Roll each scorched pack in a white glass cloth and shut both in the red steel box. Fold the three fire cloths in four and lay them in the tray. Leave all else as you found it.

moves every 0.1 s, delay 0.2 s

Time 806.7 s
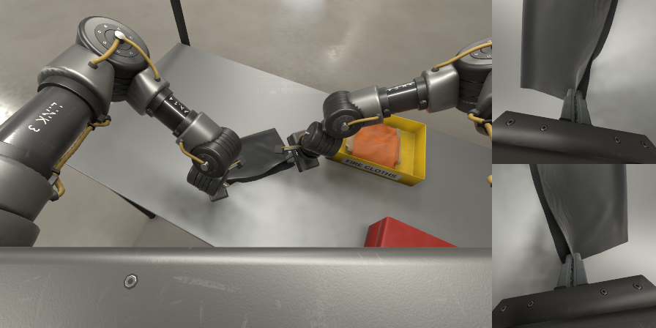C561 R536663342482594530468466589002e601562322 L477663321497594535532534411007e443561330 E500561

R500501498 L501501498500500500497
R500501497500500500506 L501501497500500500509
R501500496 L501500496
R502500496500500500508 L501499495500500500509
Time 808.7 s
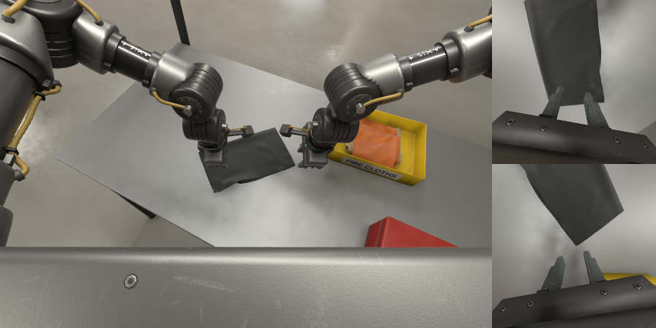C561 R541645332493598520507480598041e598545324 L484645335510598519494520402039e427544331 E500561

R501497500498518500500 L518497531499518500500
R501498502499518500500 L519497529500518500503
R500498503500518501500 L520498528500518501500
R501498504500518501500 L524498527501519501500
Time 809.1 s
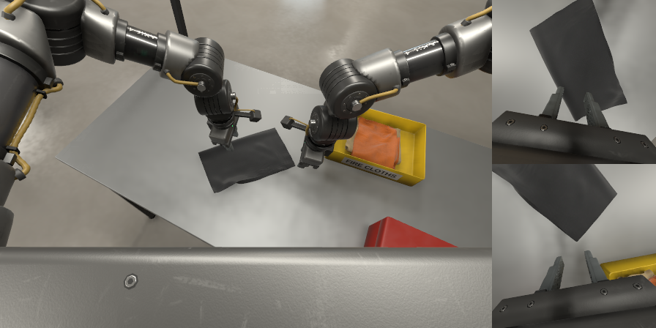C561 R542644332497598519533483593040e595543325 L491644349514598513467517407040e430543331 E500561

R501499505500518501500 L525499526501519501500
R501499506500518501500 L527499526500518500500e534499498
R500499507500518500500e490497503 L529499526500518500500
R500499508500518500500e490496503 L530498526500518500500
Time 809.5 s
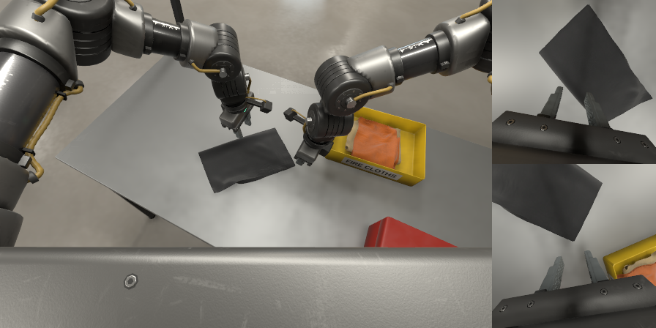C561 R542643334501598519556484582040e593543326 L501643360515598509444516419042e442543331 E500561

R500499509500518500500 L531499524501518501500e543512494
R500500508500515501500 L526500519501514501500e537517492
R499500506500511501500 L520500513500510500500e529513494
R499500503500506500500 L512499508500506500500
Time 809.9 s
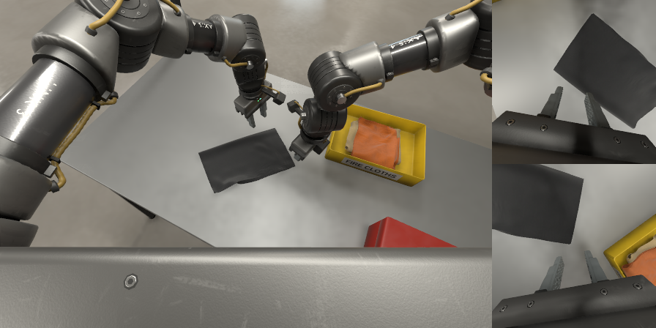C561 R542643337505598518573484566040e590542327 L513643369516599505427516434042e458547328 E500561

R499500501
hold
hold
hold
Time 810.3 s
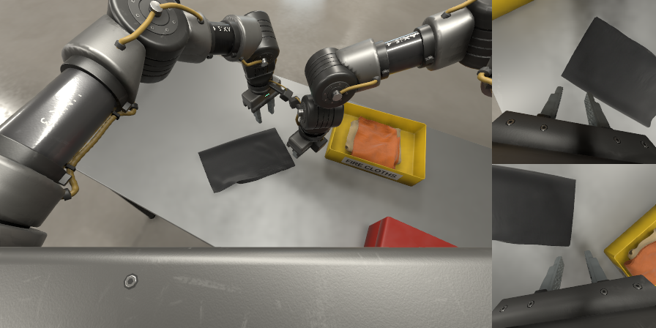C561 R542643338506598518577484562040e589542327 L516642371516599504423515438042e463548327 E500561

hold
R499500499 L499500500 B500500499
L498500499 B501500498
R498500498 L497500498 B502500496
R497500498500499500500 L496500498500499500500 B503500493
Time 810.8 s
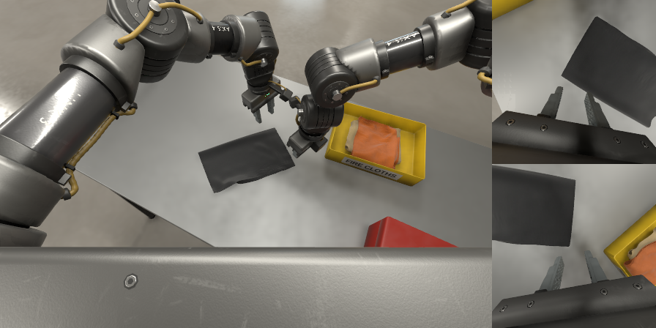C561 R542642338506598518577484562040e589542327 L515643371516599504423516438042e463548327 E500561

R497500498 L495500497 B503500491
R496500497 L494500496500499500500 B504500490
R493500497500498500500 L492500495500498500500 B505500489
R490500496 L489499495 B506500487
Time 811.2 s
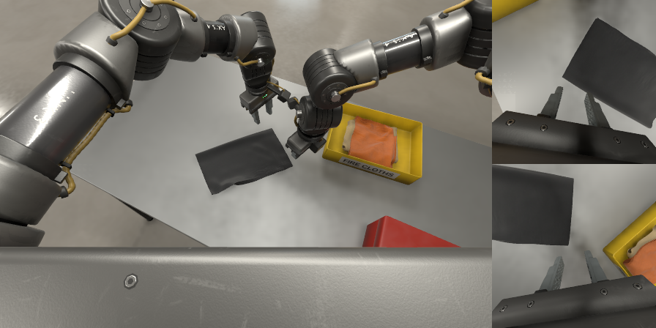C561 R541643337506598518576484563040e588542327 L513643370516599505424516437042e460547328 E500561

R489500497500497500500 L487500495500498500500 B506500485
R489500497500497500500 L485500494500497500500 B507500484
R488500496500497500500 L484500493500497500500 B507500483
R486500495500497500500 L482500492500496500500 B507500482
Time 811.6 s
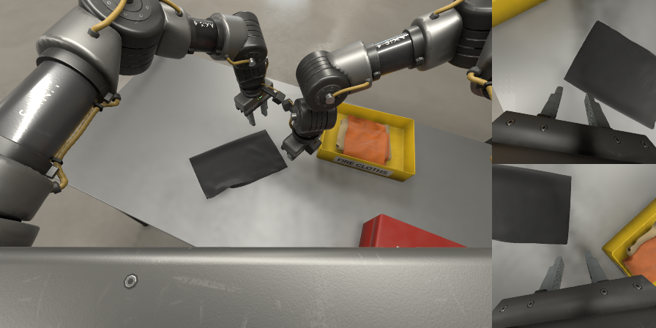C561 R537643336505598518574484565040e585543328 L509643368516599505426516435042e455546328 E500561

R484500495500496500500 L481500491500496500500 B508500481
R483499495500496500500 L479500491500496500500 B509500479
R482500495500496500500 L478500491499496500500 B509500478
R483500495500496501500 L477500490499496500500 B509500477
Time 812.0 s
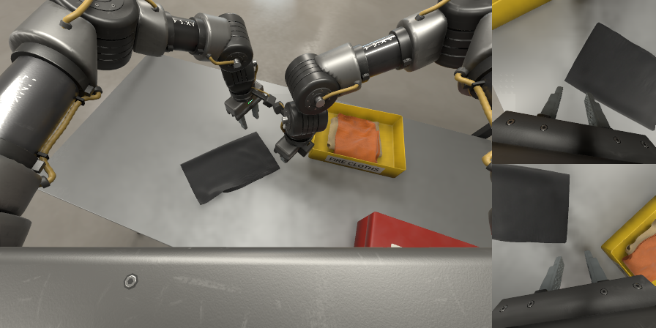C561 R531643334504598519570484569040e579543330 L501642365516598507430516431042e444544331 E500561

R482500494500495501500e482499502 L477500489500496500500 B510500477
R480499493500495500500 L475499488500495500500 B511500476
R479500493500495500500 L475500487500495500500 B510500476
R479500493500495500500 L474500487500495500500 B510500476
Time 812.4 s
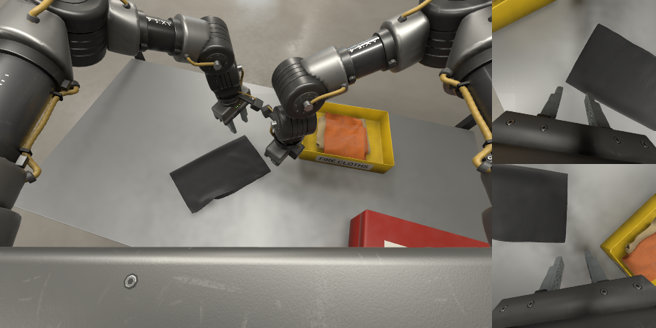C561 R523643332503598519566484573040e572544330 L492643361516598507434516427042e433544331 E500561

R479500492500495500500 L475500486500495500500 B510500476
R479499491500495500500 L475499486500495500500e475495497 B511500475
R479500491500495500500 L474500485499495500500 B511500475
R480500492500494500500 L475500485499495500500 B510500476
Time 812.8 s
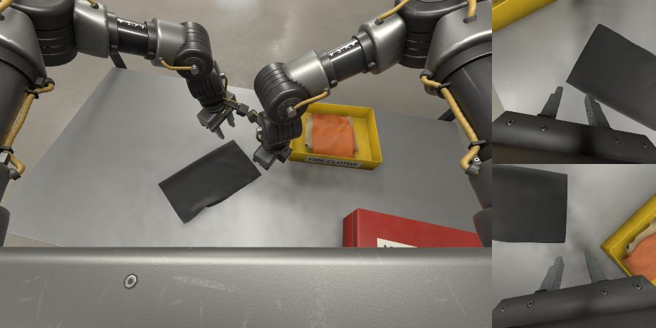C561 R515643329501598519561484578040e564545331 L482643355515598509439516422042e422543330 E500561

R480501491500494500500 L474501484500494500500 B510500476
R480500491500495500500 L475500484500494500500 B510500477
R480499490500495500500 L476500484500495500500 B510500477
R480499491500495500500 L477500485500495500500 B509500478
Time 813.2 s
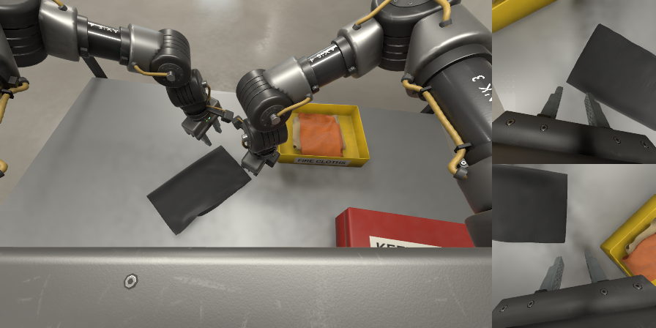C561 R507644325500598519555484582040e556546330 L472643349515598510445516418042e412542328 E500561

R481500491500495500500e480497497 L478500485500495500500 B508500479
R482500491500495500500e482498497 L478500485499495500500e481497493 B508500480
R483499491500495500500 L479500484499496500500 B508500481
R484499491500495500500 L481499486500496500500 B508500483
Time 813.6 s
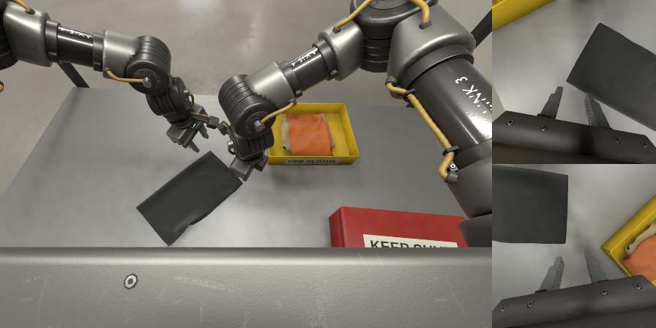C561 R500643322499598519549484586040e549544329 L463643343514598510451516414042e402541325 E500561

R486501492500496500500 L482500486500496500500 B507500484
R486500492500496500500 L483500487500496500500 B506500485
R487500493500497500500 L485500488500496500500 B506500486
R488500493500497500500 L486500489500496501500 B505500488
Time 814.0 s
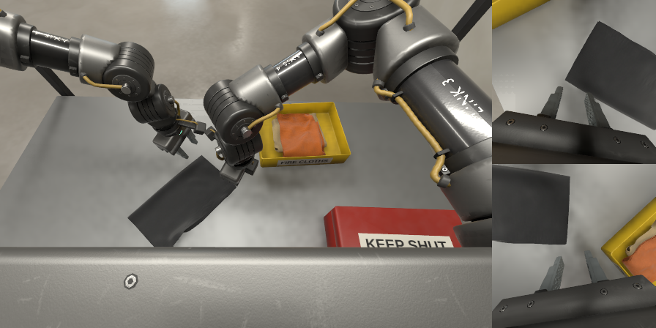C561 R495643319498598519545484588040e543545328 L457643338514598511455516412042e396541322 E500561

R490500494500497500500 L488500490500497501500 B504500490
R491500495500497500500 L489500492500498500500 B504500492
R492499496500497500500 L490500492500498500500 B503500494
R493500497 L491500494500498500500 B502500495
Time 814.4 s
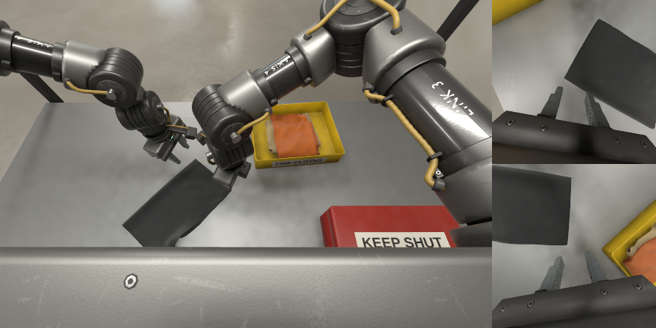C561 R490643317497598519540484590040e539546327 L451643334513598512460516410042e390541320 E500561

R494500498500498501500 L494500495
R496500498 L496499497500499500500
R497499499 L497499498
R497499499 L497500498500499500500
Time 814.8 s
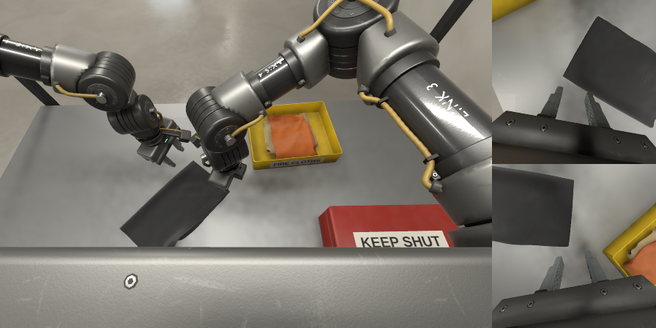C561 R487643316496598518538484591040e537546327 L448643332513598512462516409042e388541319 E500561

L498500499
hold
hold
hold
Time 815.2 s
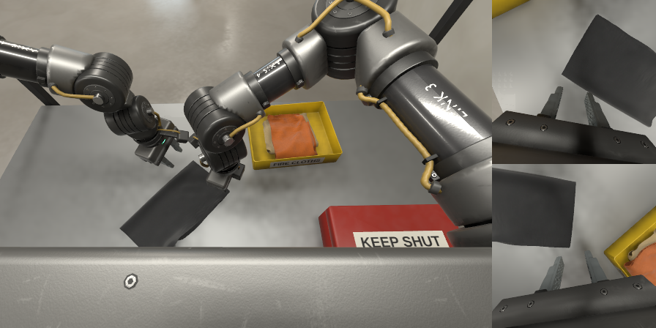C561 R487643316496598518538484591040e537546326 L447643332512598512462516409042e387541318 E500561

R499502500499502500500 L502502501499502501500
R497505500497504500500 L505505503498504502500
R494510499495507501500 L508510506497507504500
R493514500493510501500 L511514509496509505500
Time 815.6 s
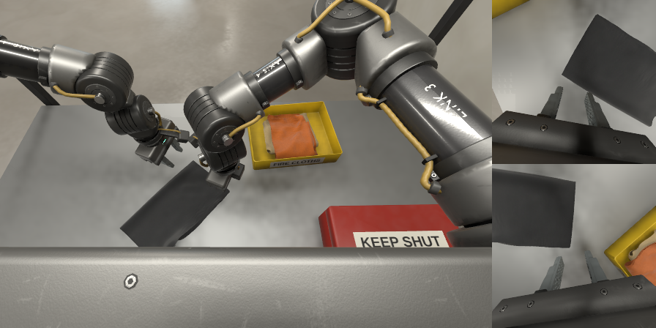C561 R486643316496598517540486591040e537547327 L448643332512599511460514410042e389541320 E500561

R493517500491512501500 L512517509495511506500
R493518500491512501500 L511517508494512507500
R494518498492511501500 L509518506495511506500
R496518498493510501500 L507517505496510505500
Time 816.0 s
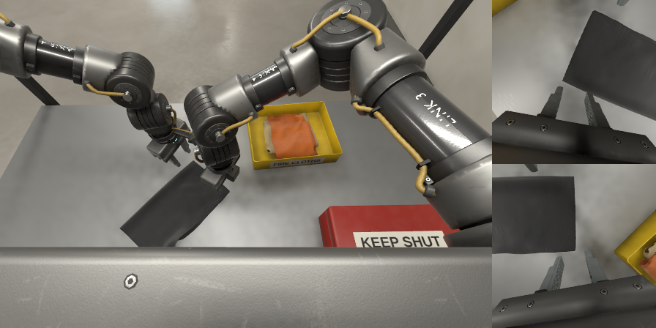C561 R483650316497600507553496585040e537554326 L452650335505600503447505415042e400544325 E500561

R497518499495507500500 L504518504497508504500
R497518500496505500500 L504518503497506503500
R497517500496504501500 L503517502498504502500e509518502
R498516500497504501500 L502516501499504502500e506519501
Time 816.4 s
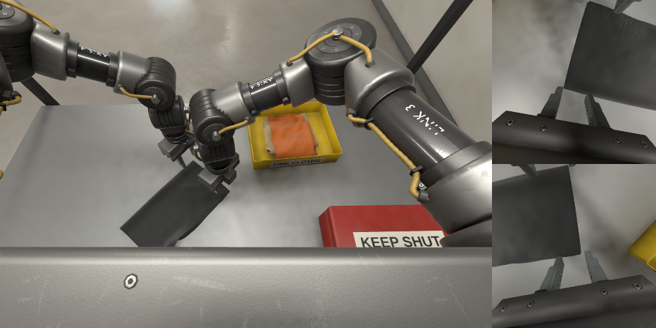C561 R481657315497600499562503579040e537561326 L454657337499600498437497422042e409549328 E500561

R500512499498503500500 L501512501499503502500
R500508499499502500500 L501508500
L500503500
hold
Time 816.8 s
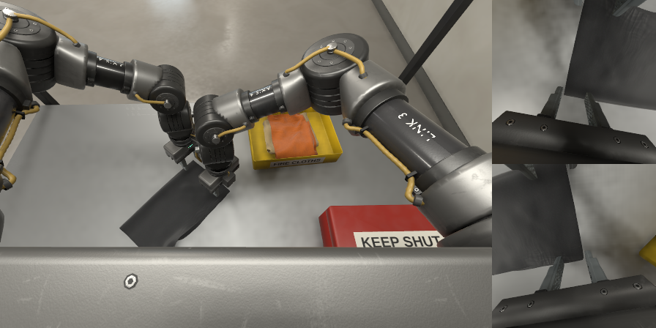C561 R481661315496600496565506576040e537564325 L455661338496600496434494425042e411554328 E500561

hold
hold
R500502500 L500501500
R500504500 L500503500
R500507500 L500506500
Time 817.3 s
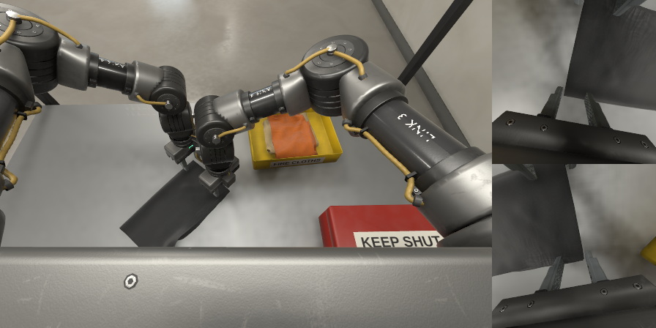C561 R481662315496600496565506575040e537565325 L455662338496600496434494425042e411554328 E500561

R500509500 L500509500
R500509500 L500509500
R500508500e497503498 L500508500
R500506500 L501506500
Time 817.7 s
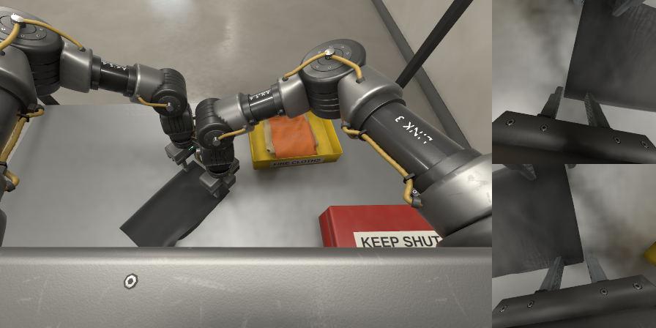C561 R481664315496600496565506575040e537567325 L455664338496600496434494425042e411556328 E500561

R500505500 L501505500
L500504500
R500502500
hold
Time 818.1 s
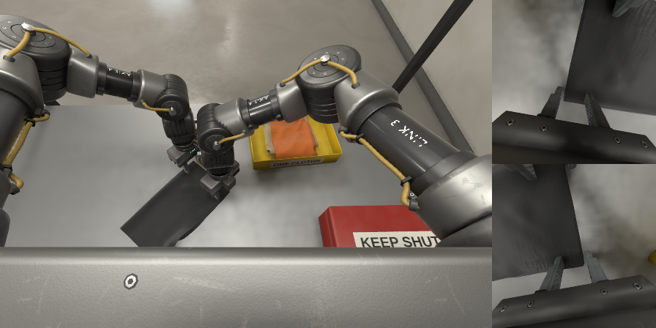C561 R481667315496600496565506575040e536569324 L455668338496600496434494425042e412559328 E500561

hold
R500502499499500500497 L499501500500500500497
R499502498 L498501499
R498502497500500500497 L498501498
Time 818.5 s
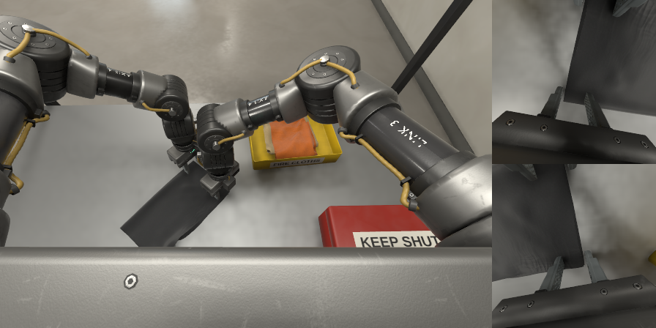C561 R481668315496600496566505575038e536569324 L455668338497600496434495425042e412559328 E500561

L498501498499500501497
R497502497500500501497 L497501497
R498501497 L497501497499500501497
R498501498499500500497 L497501497
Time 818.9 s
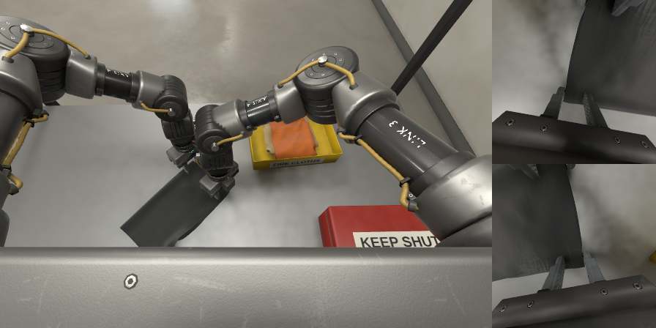C561 R480668315496600496565505575033e535569324 L455668338496600496434495425037e412559328 E500561

R498501498 L497501497499500500497
R498501498500500500497 L497501497
R498501498 L497501497500500500497
R499501498500500500497 L497501497
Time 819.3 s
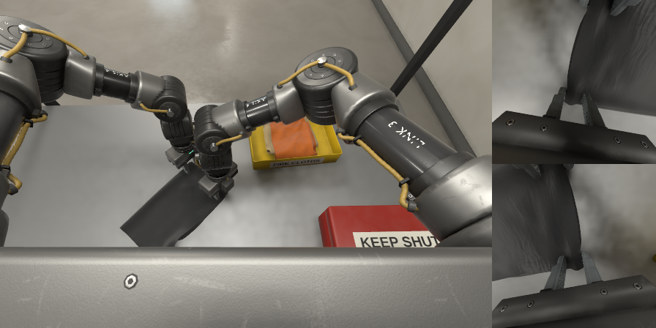C561 R480667314496600495565506575027e535569323 L454668337497600496434495425032e410559328 E500561

R499501498 L498501498500500501497
R499501498500501500497 L498501498
R498501498e500505499 L498501498500500500497
R498501497500500500497e499505499 L497501497
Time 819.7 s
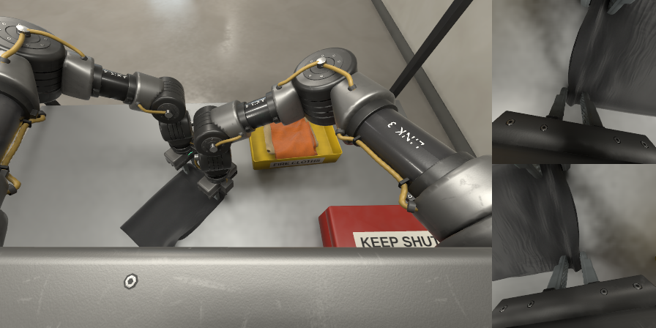C561 R479667313496600495566506575020e535569323 L453668336496600496434495425026e410559328 E500561

R497501496e497505498 L497501497500500500497
R498501497500500500497
L499501499500500500497
R500501500500500500497
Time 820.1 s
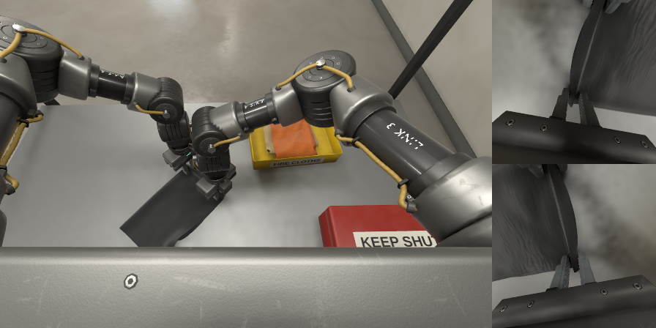C561 R478667312496600495566506575014e534570323 L452667335496600496434495425020e409559327 E500561

L500501500500500500497
R500501500500500500497
L500501501500500500497
R500501500500500500497
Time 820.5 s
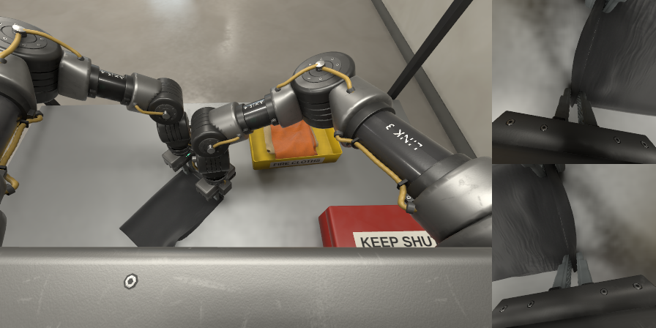C561 R478667312496600495566506575009e534571323 L452667335496600496434494425014e409559327 E500561

L501501501500500500497
hold
L500501500500500500497
hold
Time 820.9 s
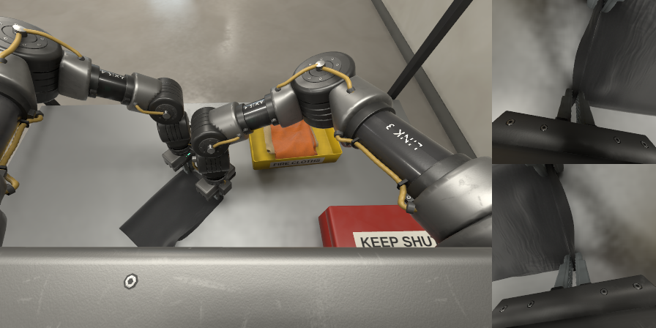C561 R478667312496600495566506575008e534570323 L452667335496600496434494425010e409559327 E500561

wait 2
L500500501
R500500500 L500499501
R500498500 L500498501
R500496500501500500500 L500496500500500499500
R500494500 L501494500501500499500
R501493500502500499500 L501492500501500498500
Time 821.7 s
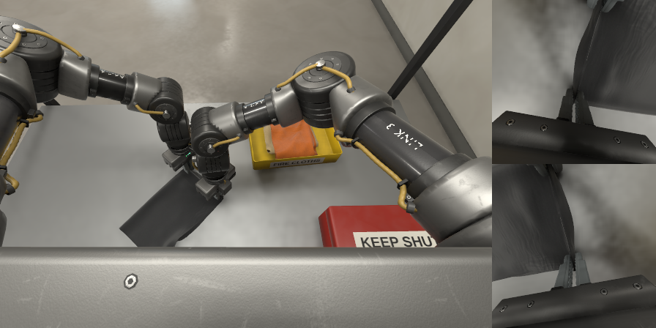C561 R478667312496600495566506575008e534570323 L452667335496600496434494425007e409558327 E500561

R501491501503499499500 L501490500502499498500
R501488502504499499500 L501488500502499498500
R501486502504499499500 L501486501502499498500
R501484502503499499500 L501484501502499498500
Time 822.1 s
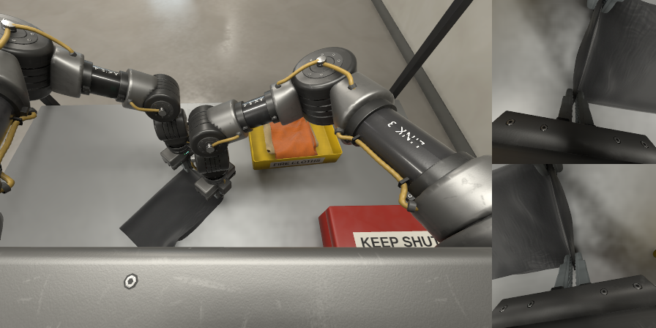C561 R478664312497600498565503576007e534567323 L452664335498600498435497424007e406556327 E500561

R501482502503499500500 L501482501502499498500
R501481502503499500500 L501481500501499498500
R502481502503499499500 L501481500501499498500
R501484501 L501485500501500498500
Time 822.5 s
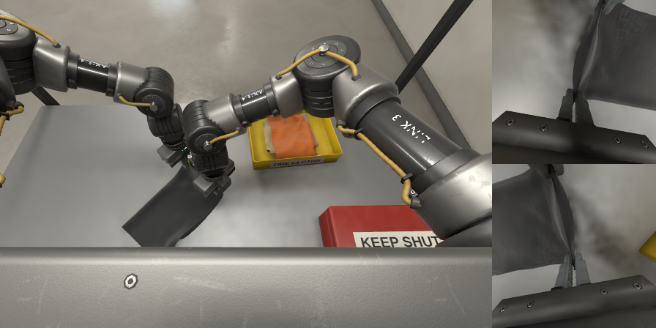C561 R479657313497600503564499577007e534562324 L453657335501600500436501423007e403551326 E500561

R501489501502500499500 L501489500
hold
hold
hold
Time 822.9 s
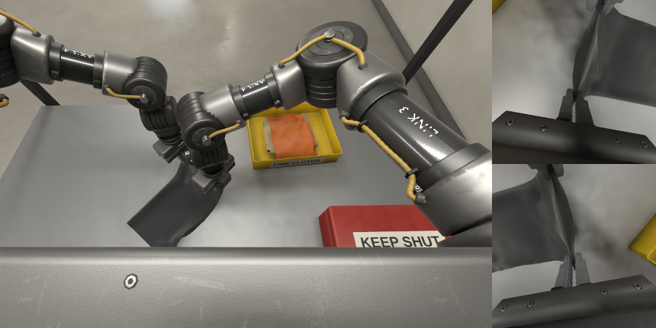C561 R479652314498600506564497577007e533559325 L453652335503600501436503423007e401549325 E500561

L500500500
hold
R500498499 L500498499501499500500
R500494499500499500500 L500494499501499499500
R501487500501498500500e499487501 L499488498501499499500e496488498
R501480500502498500500 L498480498501498498500
